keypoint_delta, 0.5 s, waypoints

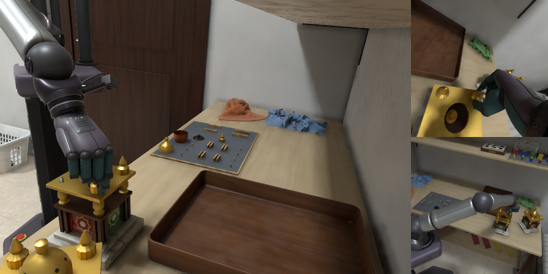R -181 301 481, 1 100 -1, 74 -1 -68, 10, tips 14 29 124, 15 64 125, 7 45 69, -10 42 62, -21 41 56. Camera 472, 3 37 93, 100 -8 0

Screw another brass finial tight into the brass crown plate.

R500499500497501503504501497t488499500i512500500m500500499r500500500l500500500
